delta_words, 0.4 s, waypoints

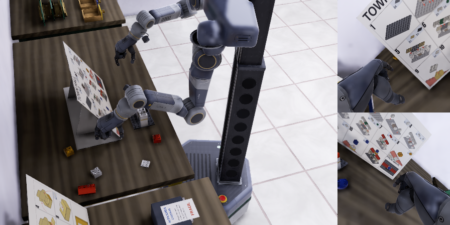R -198 1140 1551, 0 100 0, -95 0 -30, 35, tips 15 12 125, 15 81 125, 6 44 74, -9 40 65, -21 39 59. L -222 1142 1064, 0 100 0, 99 0 13, 56, tips 15 1 125, 15 -95 126, 7 -44 74, -10 -40 66, -21 -39 59. Base. Camera 1243, 1 69 73, 100 -1 0

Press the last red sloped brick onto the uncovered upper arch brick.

R right 0 open 1t500500500i500500500m500500500r500500500l500500500 L left 51 down 37 near 134 ccw 2t500500500i500500500m500500500r500500499l500500500 B500500500
